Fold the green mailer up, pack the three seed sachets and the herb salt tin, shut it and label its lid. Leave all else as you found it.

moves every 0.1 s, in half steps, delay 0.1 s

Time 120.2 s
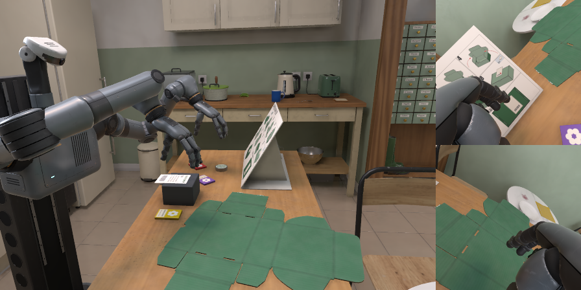C517 R471575472500600500592500460096t517487622i529606624m506607625r482607621e404536404 L489581558500600500408500540096t517513622i529394623m506393625r482393621e412590610

hold
L508518486500494498500
L523544464498486494500
L531562450498482492500
L533566446498482492500
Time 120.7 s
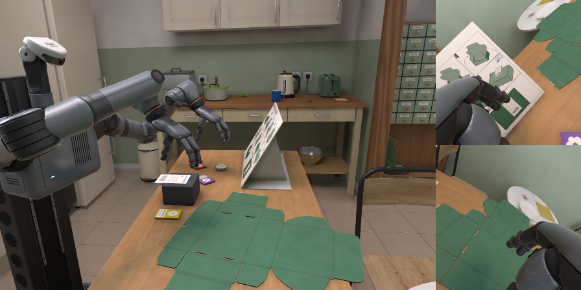C517 R471575472500600500592500460096t517487622i529606624m506607625r482607621e404536404 L493587553502600499406502534096t517513622i529394623m506393625r482393621e412591610

L533568444498482490500
L535566445498480490500
L533566446498480490500
L533566446496480490500
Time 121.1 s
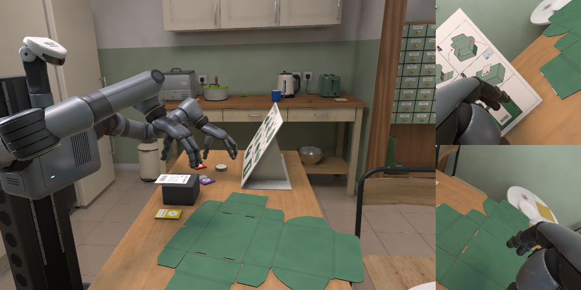C517 R471575472500600500592500460096t517487622i529606624m506607625r482607621e404536404 L500601541508600499402508520096t517513622i529394623m506393625r482393621e415591608

L531564456496486492500
L530560472498492494500
L530544484500494496500
L530520492500494498500
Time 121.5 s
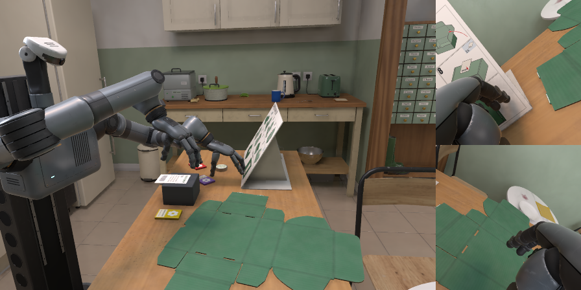C517 R471575472500600500592500460096t517487622i529606624m506607625r482607621e404536404 L507614533513599499401513510096t517513622i529394623m506393625r482393621e420595604

L532506494500494500500
L534502494500494500500
L534502494500494500500
L534500494500492500500
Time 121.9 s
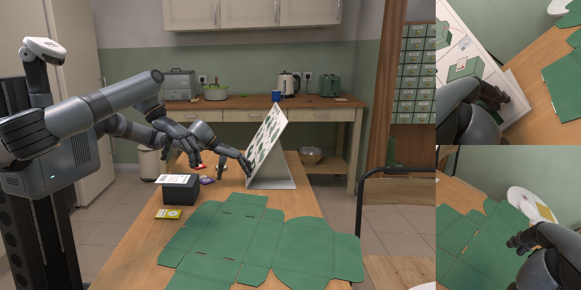C517 R471575472500600500592500460096t517487622i529606624m506607625r482607621e404536404 L514616531514599500401514506096t517513622i529395624m506393625r482393621e424596600

L534500494500492500500
L534500494500494500500
L534500494500494500500
L534500492500494500500
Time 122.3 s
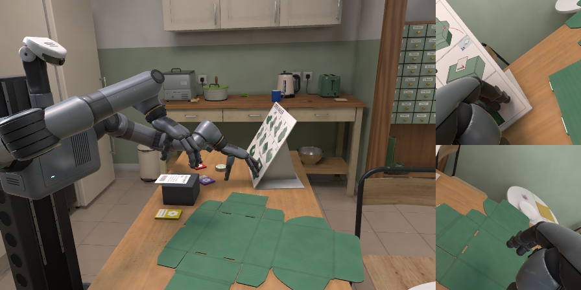C517 R471575472500600500592500460096t517487622i529606624m506607625r482607621e404536404 L521616530514599500401514501096t517513622i529395624m506394625r482393621e430597595

L512488490500498500500
L480468484500506500500
L458450475500518500500
L448442467500526504500
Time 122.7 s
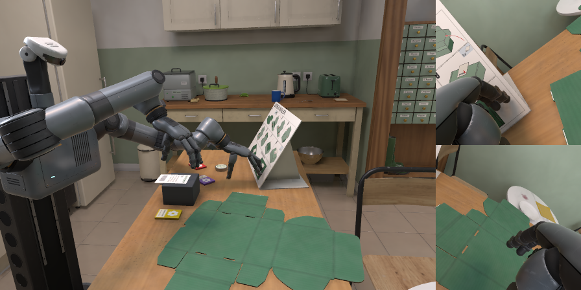C517 R471576472500600500592500460096t517487622i529606624m506607625r482607621e404536404 L522611527514599500401514502096t517513622i529394624m506393625r482393621e433596592

L449440461500532506500e508474510
L453444457500534506500
L455444455500534506500
L455444457502534508500
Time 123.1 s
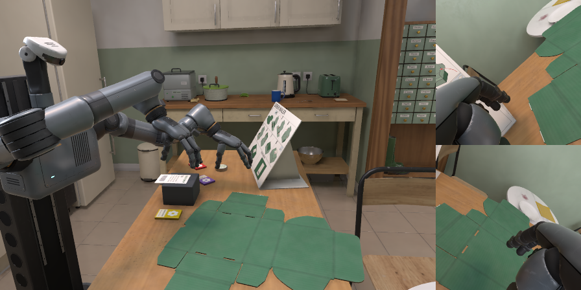C517 R471575472500600500592500460096t517487622i529606624m506607625r482607621e404536404 L511599518510599498404510526096t517513622i529394623m506393625r482393621e434592594

L466458468502526506500
L484480486
hold
hold
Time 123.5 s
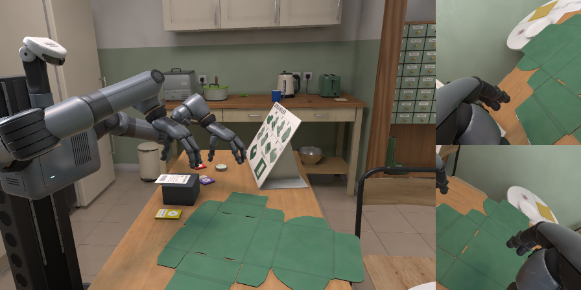C517 R471575472500600500592500460096t517487622i529606624m506607625r482607621e404536404 L505592513507600498408507540096t517513622i529394623m506393625r482393621e438589593

hold
hold
R498496500 L500496500
R500486500e500486500 L500486500e500486500
R500470500e500470500 L500472500e498470502
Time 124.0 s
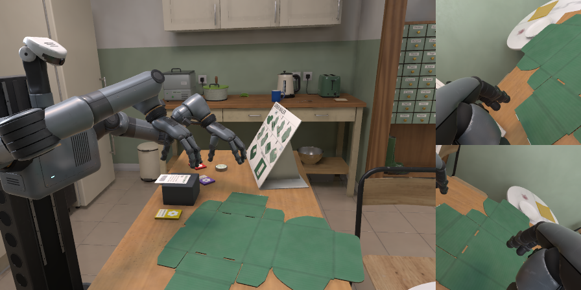C517 R471575472500600500592500460096t517487622i529606624m506607625r482607621e404536404 L505592513506600498408507539096t517513622i529394623m506393625r482393621e438589593

R500458500e500458500 L498458500e498458502
R498450500e500454500 L498448500e502454500
R498448500e500454500 L500446500e504454498
R500450500e500454500 L500450500e502456500
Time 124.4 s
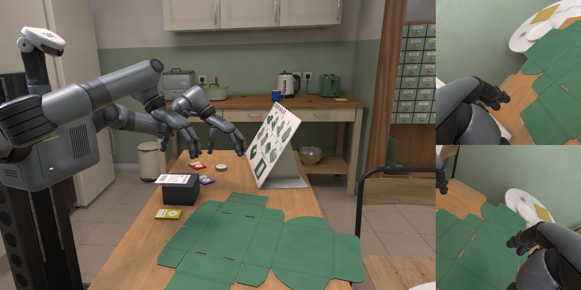C517 R471567472500600500592500460096t517487622i529606624m506607625r482607621e404528404 L505583513507600498408507539096t517513622i529394623m506393625r482393621e438580593

R500454500e500456500 L500456500e500456500
R500458500e500458500 L500460500e498458502
R500458500e500458500 L500458500e500458500
R500458500e500458500 L500458500e500458500
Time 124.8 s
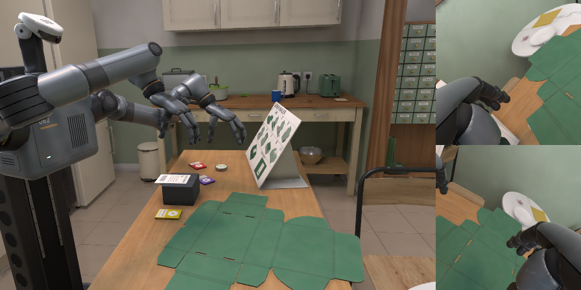C517 R471556472500600500592500460096t517487622i529606624m506607625r482607621e404518404 L505573513506600498408507539096t517513622i529394623m506393625r482393621e438571593

R500458500e500458500 L500458500e500458500
R498458500e500458500 L500458500e500458500
R498460500e500458500 L498458500e500460500
R500462500e500460500 L498462500e498460500
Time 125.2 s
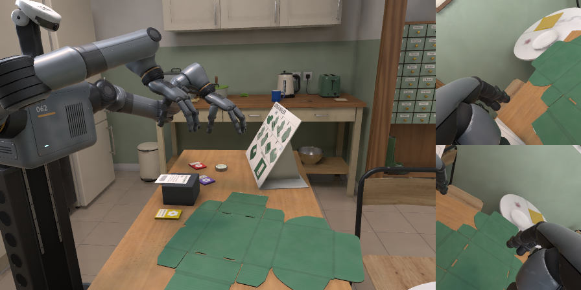C517 R471547472500600500592500460096t517487622i529606624m506607625r482607621e404509404 L505564513506600498408507539096t517513622i529394623m506393625r482393621e438562593

R500472500e500464498 L500472500e494464502
R500486500 Le496478502
L500498500
hold
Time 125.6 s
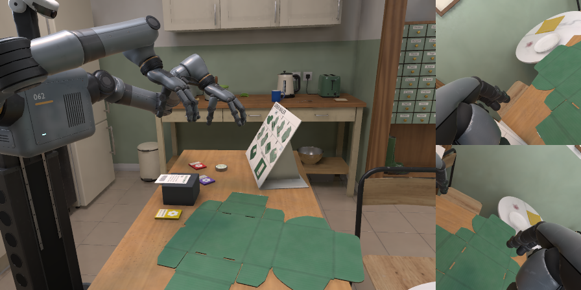C517 R471541472500600500592500460096t517487622i529606623m506607625r482607621e404502404 L505558513507600498408507539096t517513622i529394623m506393625r482393621e438555593

hold
hold
hold
B506500502
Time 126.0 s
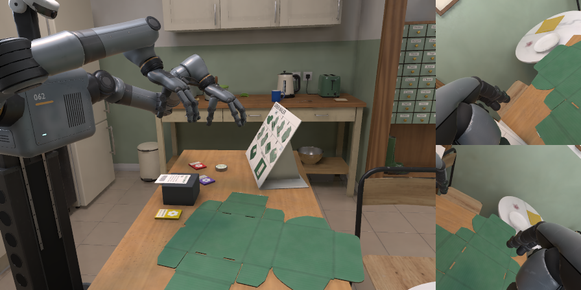C517 R471542472500600500592500460096t517487622i529606623m506607625r482607621e404502404 L505558513506600498408507539096t517513622i529394623m506393625r482393621e438555593

B519500505
B535500510
B545501514
B547501515
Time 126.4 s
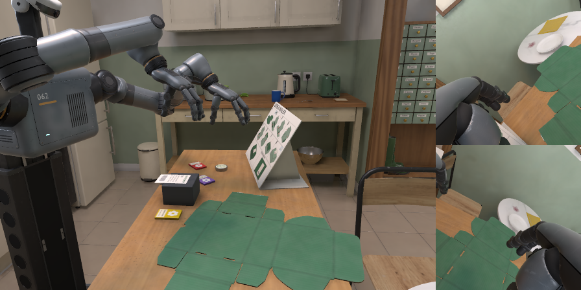C517 R476541471501600499592499461096t517487622i529606623m506607625r482607621e413502402 L510557513507600497408508538096t517513622i529394623m506393625r482393621e443555591

B541501512
B528500506
hold
hold
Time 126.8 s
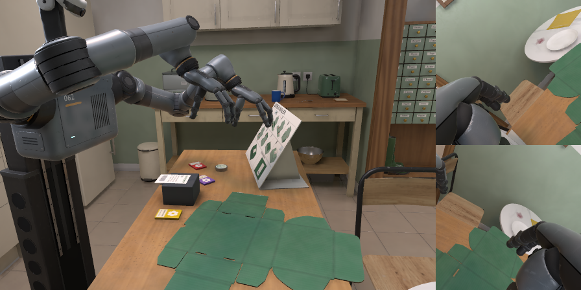C517 R497542469499600500594501465096t517487622i529606623m506607625r482607621e432502398 L529559512506600498406506535096t517513622i529394623m506393625r482393621e456555588

hold
hold
hold
hold
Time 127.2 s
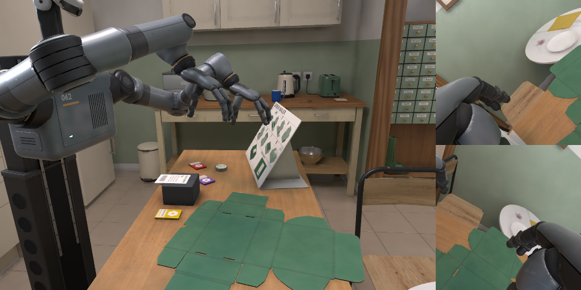C517 R494541469500600500594499465096t517487622i529606623m506607625r482607621e432502398 L526558512507600498407507535096t517513622i529394623m506393625r482393621e456555588

hold
hold
hold
hold
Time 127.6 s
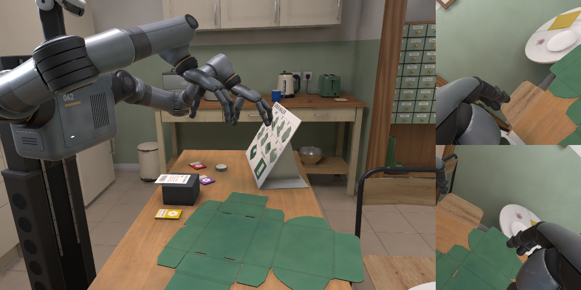C517 R495541469500600500594500465096t517487622i529606623m506607625r482607621e432502398 L527558512507600498406507535096t517513622i529394623m506393625r482393621e456555588

E497502
E479514
E451532
E425549
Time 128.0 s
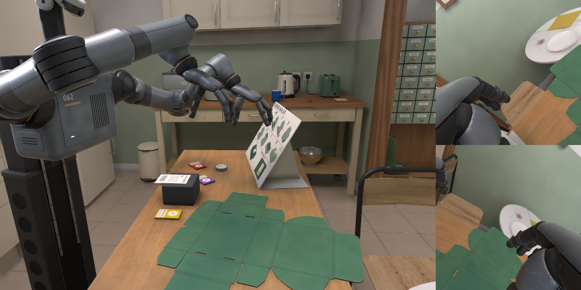C517 R496542469500600500594500465096t517487622i529606623m506607625r482607621e432502398 L528558512507600498406507535096t517513622i529394623m506393625r482393621e456555588

E417554
E433543
hold
hold
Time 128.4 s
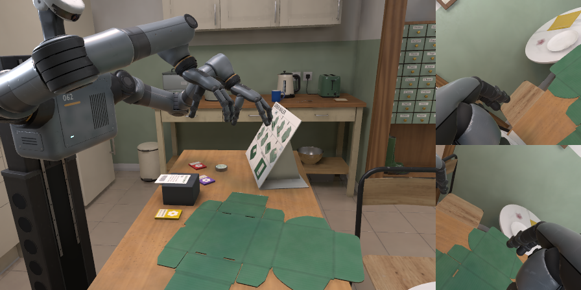C517 R495541469500600500594500465096t517487622i529606623m506607625r482607621e432502398 L527558512507600498406507535096t517513622i529394623m506393625r482393621e456555588

hold
hold
hold
hold
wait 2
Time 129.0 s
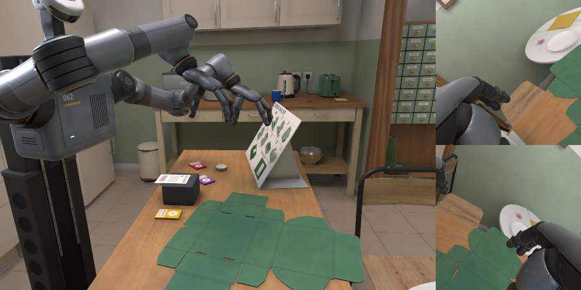C517 R495541469500600500594500465096t517487622i529606623m506607625r482607621e432502398 L528558512507600498406507535096t517513622i529394623m506393625r482393621e456555588

R498504505504500500500
R495510515511500502500
R493518526520500503500e500512496
R491524538528500507500e499514492
R485526546538502509500e500524489
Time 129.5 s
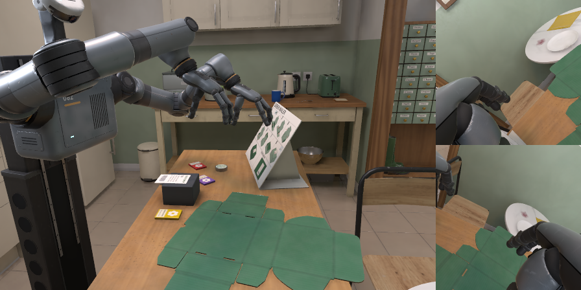C517 R494544473499600508594504465096t517487622i529606623m506607625r482607621e433504397 L527558512507600498406507535096t517513622i529394623m506393625r482393621e456555588

R479528557547504512500e500532487
R474526567555506516500e498538484
R470518573563510519500e499544485
R467508577571516525500e496548482
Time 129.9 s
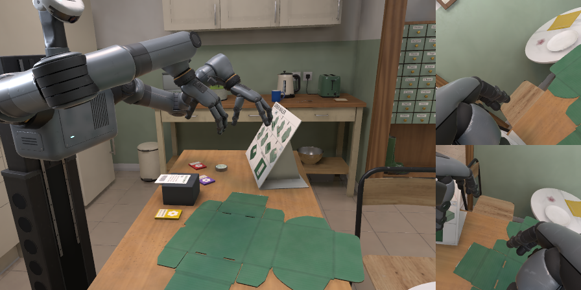C517 R490549486491591540591524467096t517487622i529606623m506607625r482607621e433510395 L527558512507600498406507535096t517513622i529394623m506393625r482393621e456555588

R466496579578520532500e490548478
R466480575586526540500e489552481
R473464566590532547500e485560478
R486448552593536555500e484564480
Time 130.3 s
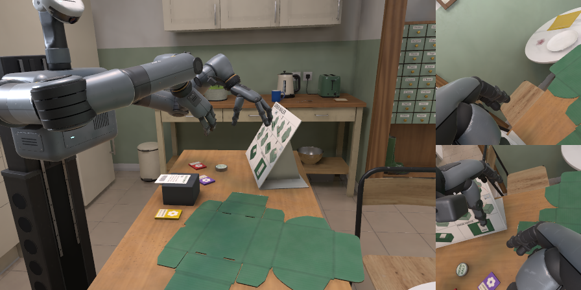C517 R483548504483553583577560478096t517487622i529606623m506607625r482607621e431520391 L527558512506600498407507535096t517513622i529394623m506393625r482393621e456555588

R497438533597540564500e477570479
R516432509600544572500e474570482
R535436485602548577500e470570482
R552452457600550584500e467572485
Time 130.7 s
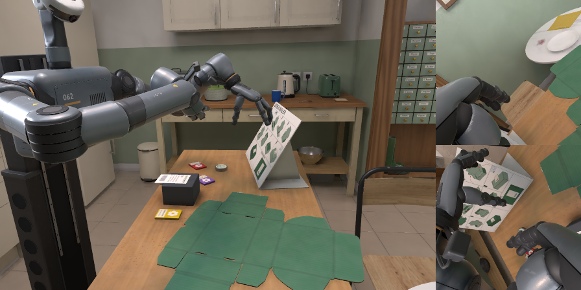C517 R483532513504481598539591516096t517487622i529606623m506607625r482607621e427534387 L528558512507600498406507535096t517513622i529394623m506393625r482393621e456554588

R568470430601552588500e460574485
R578496407603554592500
R573522393603552592500
R552532393606550588500
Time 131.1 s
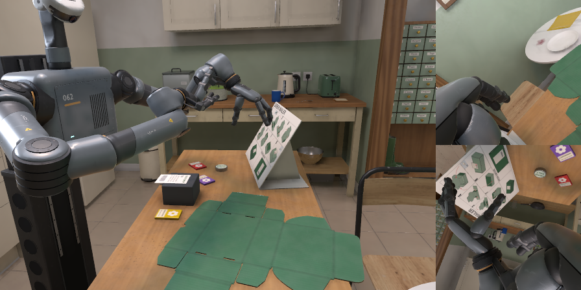C517 R499524498563444553501569572096t517487622i529606623m506607625r482607621e419548384 L527558512507600498406507535096t517513622i529394623m506393625r482393621e456555588

R527540400608546583500e453574505
R510554402611546580500e451574512
R499570406608546577500e450570515
R487584413602546573500e449564517
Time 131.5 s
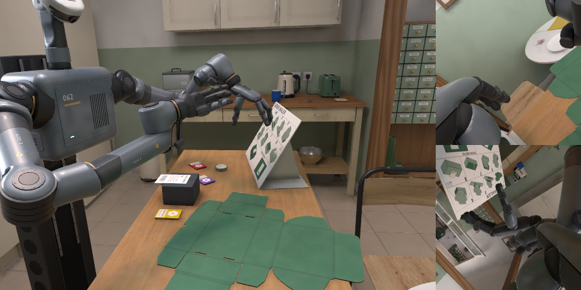C517 R508534474598482491509498600096t517487622i529606623m506607625r482607621e409563384 L527558512507600498406507535096t517513622i529394623m506393625r482393621e456555588

R472594421594546569500e447560518
R459598432588546563500e448554520
R448598442578548558500e451546518
R442592453570546555500e454540519
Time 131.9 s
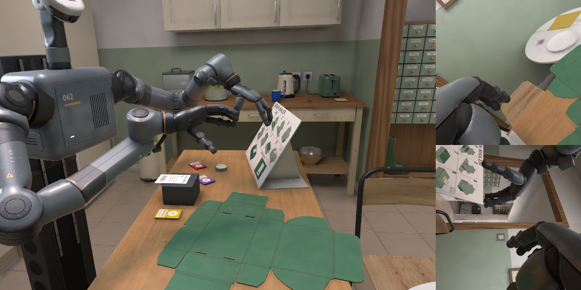C517 R502556456583548470553451569096t517487622i529606623m506607625r482607621e398575387 L527558512506600498406507535096t517513622i529394623m506393625r482393621e456555588

R439584463562544551500e456534519
R437576470554542546500e460530519
R438564478545538541500e464524518
R441554484537534535500e470520516
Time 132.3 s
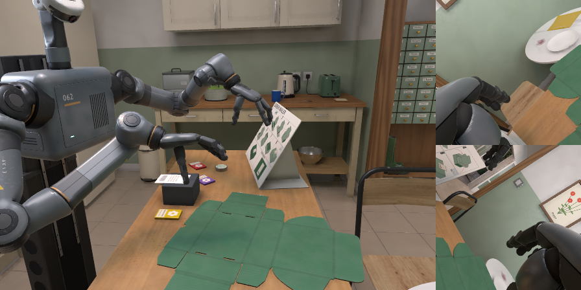C517 R489576448548586481587456522096t517487622i529606623m506607625r482607621e388583391 L527558512507600498406507535096t517513622i529394623m506393625r482393621e456555588

R448542487528530530500e475516514
R458534490522524524500e481512511
R468524495515516518500e486508508
R478516498509512512500e491506505
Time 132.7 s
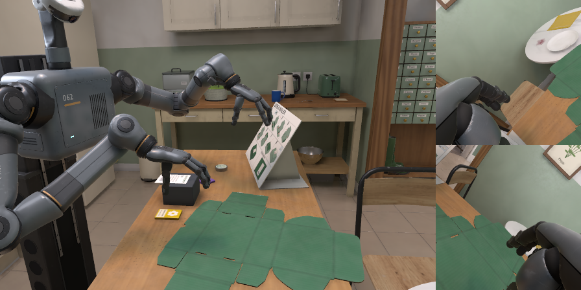C517 R477586445525597495597475494096t517487622i529606623m506607625r482607621e382586394 L527558512507600498406507535096t517513622i529394623m506393625r482393621e456555588

R489506498
R496502500501502502500
hold
hold
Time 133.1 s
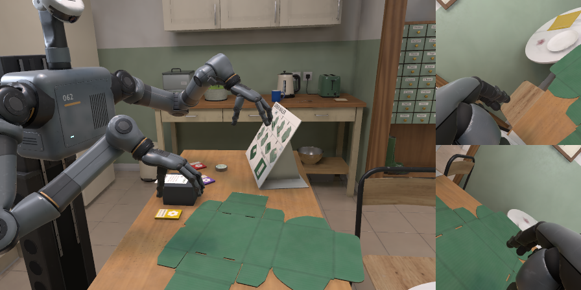C517 R473589445519598498597481488096t517487622i529606623m506607625r482607621e380587394 L527558512507600498406507535096t517513622i529394623m506393625r482393621e456555588

hold
Lt511493502i501495498m500498500
Lt543468500i501488494m500490498r499495498
Lt560437484i503474484m500478494r499486495
Lt547414464i504467475m500466486r497473485
Lt504411452i503475480m500468483r497470480
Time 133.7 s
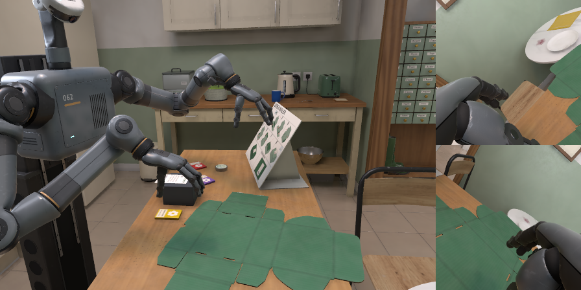C517 R473589445519598497597481488096t517487622i529606623m506607625r482607621e380587394 L527558512507600498406507535087t556487622i530384619m506383623r482388619e456555588

Lt481439464i502488488m500481488
Li500496496m500490491r499488489
Lt488491496i500500499m500494493
Lt495497499i501496495
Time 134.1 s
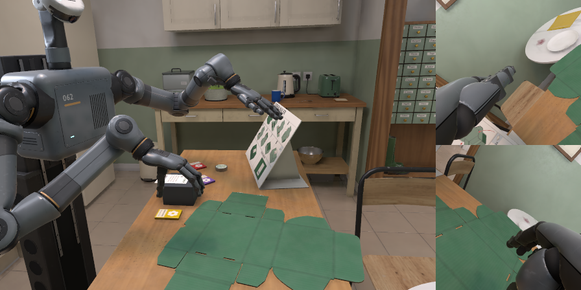C517 R473589445519598497597481488096t517487622i529606623m506607625r482607621e380587394 L527558512507600498406507535026t563400575i533362602m506352607r478358600e456555588

Rm500496500 Lm500497497r500499499
Rm500476498r501485502
Rm500449481r504457493
Ri500499500m500444457r505437466
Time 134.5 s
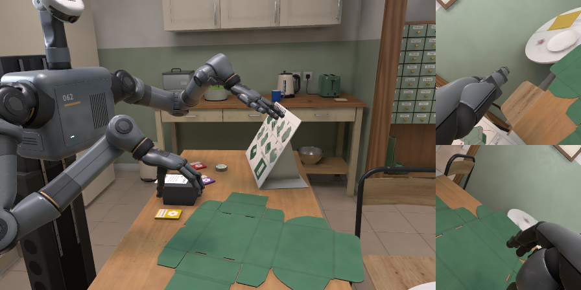C517 R473589445519598497597481488096t517487622i529606623m506600625r482604622e380587394 L527558512507600498406507535027t558397574i533361601m506347601r478356597e456555588

Rm500463456r503449448
Rm500485472r501476454 Li500497496
Rm500497491
Rm500499495r500500492
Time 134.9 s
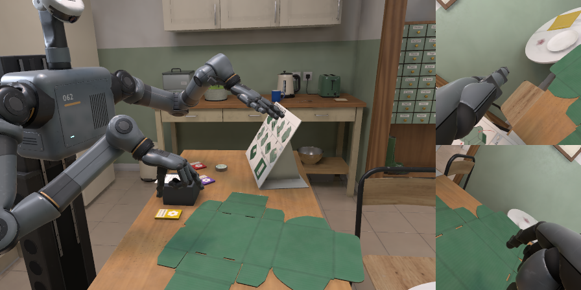C517 R473589445519598497597481488071t517487622i529605624m506545580r487540575e380587394 L527558512507600498406507535026t558397574i533361601m506347601r478356597e456555588

Rt500501500i500496501r500500497 L499500498
R499502515t500507502i499488502 L494508485506504511500
R500506534t500512502i499484499 L488518468513508523500
R499510543t500514501i499486496 L486524456515510529500
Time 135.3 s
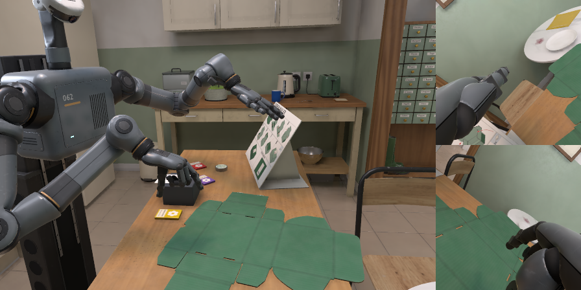C517 R473589446519598497597481488067t517488622i529601625m506544576r487540567e381587395 L527559511503600500407503536027t558397574i533361601m506347601r478356597e458554587

R499512543i499489490 L487526454516512530500
R499514543t500506500i500494492 L485524454518512530500
R501514542i500496493 L483524455518512530500
R501520536t500501496i500496494 L483524455518512530500e539482445
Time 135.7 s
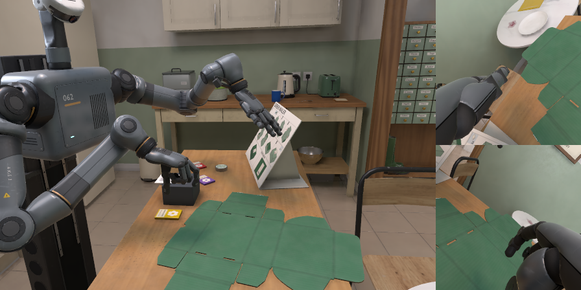C517 R473591456519598497597481488043t517503625i527583617m506544575r487540567e385590400 L523564502482598513412478542027t558397574i533361601m506347601r478356597e468551576

R503526531t500506492 L482526453516512530500e537470450
R505530526t500511487i500499499 L483526455516512530500e533466451
R507532523t500512496i500495499m500500499r500500499 L482528453516512530500e531468446
R505534519t500497501i500500499r500500501 L486530452518512530500e529468440
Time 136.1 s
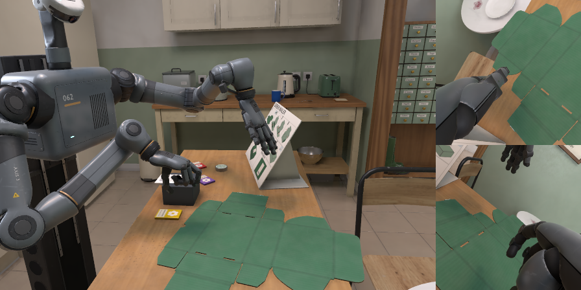C517 R474597462519598497597481488035t517510617i527579611m506544575r487540567e387591404 L519570492462588527424453545027t558397574i533361601m506347601r478356597e476546565

R506534517t500499497r500500501 L488536447517512528500e528466432
R507534514t500504497i500496499r500500499 L495546442514510527500e525462424
R509534512t500499498i500501500r500500499 L504556437514508525500e518470412
R508534514t500501497i500499500 L516562441508506516500e510492408
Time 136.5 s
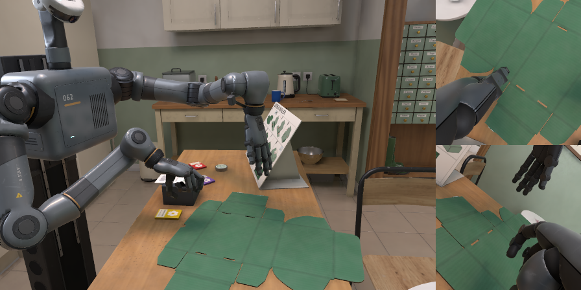C517 R475604466519598497597481488031t517513614i527578610m506544575r487540567e387592406 L516577482447574542441432544027t558397574i533361601m506347601r478356597e482538550

R507536514t500499495i500503500r500500501 L526564445503504507500
R508534514t500501495i500502500 L533564451
R506534515 L532562456
R504522509 L523542470499500498500
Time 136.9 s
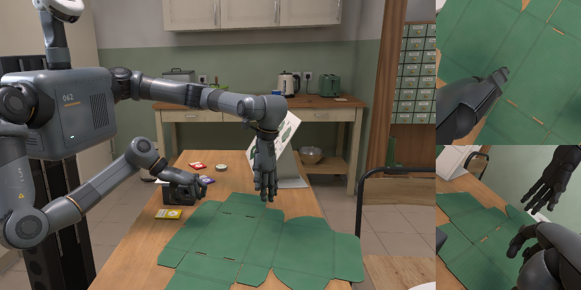C517 R477612469519598497597481488031t517514610i527578610m506544575r487540567e386593408 L521590469442566547449425542027t558397574i533361601m506347601r478356597e483539530

L510518488
R500500500
hold
hold
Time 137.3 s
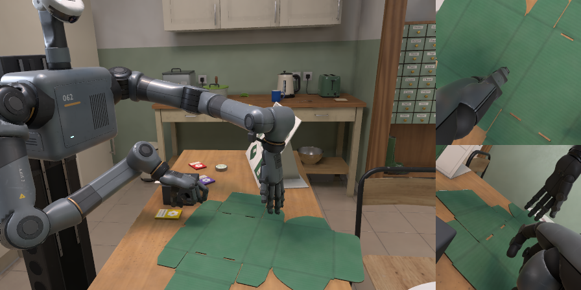C517 R478615470519598498597481488031t517514609i527579610m506544575r487540567e386594408 L524596465442567547449425542027t558397574i533361601m506347601r478356597e481540522

hold
R500510500 L499520498
R501520502 L499540496
R501526504e499500498 L497550497500502500500
